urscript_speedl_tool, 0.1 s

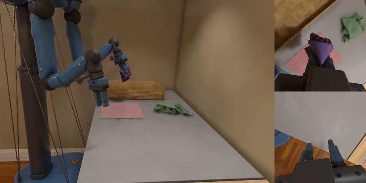R -147 322 849, 22 97 -10, 73 -23 -64, 40. L -74 265 1392, 41 91 -3, 69 -33 -64, 17. Base. Camera 1306, 2 28 96, 100 -6 0

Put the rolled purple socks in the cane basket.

speedl(in_tool([0.000, 0.000, 0.000, 0.00, 0.00, 0.00]), a=5) # right
rq_move(145) # right
speedl(in_tool([0.037, -0.010, 0.010, 0.00, 0.00, 0.00]), a=5) # left
rq_move(229) # left
set_base([0.000, 0.000, 0.00])
